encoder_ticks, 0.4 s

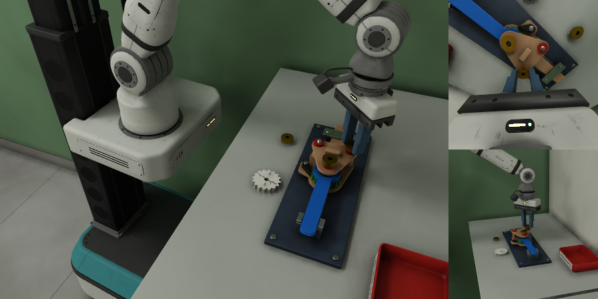R joints 1 20 104 0 56 130, 562 -12 83, 0 0 -100, -75 67 0, 25. Torso joints 350. Base. Camera 629 -633 562, -37 66 -65, 88 48 -1
2063,2279,3227,2048,2687,3531,25,350,0,0,2048

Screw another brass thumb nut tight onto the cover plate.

2064,2277,3227,2048,2689,3536,41,350,0,0,2048
